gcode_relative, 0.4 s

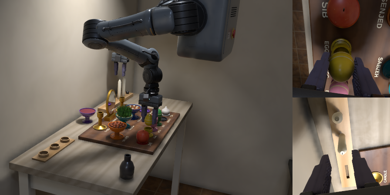R 575 -381 177, 0 0 -100, -100 -8 0, 38. L 212 31 94, 0 0 -100, 100 -5 0, 41. Base. Camera -281 1340 634, 35 -89 -30, -92 -38 7

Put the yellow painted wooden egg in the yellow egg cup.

T1 G91 G1 X-1.2 Y1.5 Z-43.8
T2 G91 G1 X-0.2 Y-0.2 Z-21.0 A0.0 B0.0 C0.0 S36.1
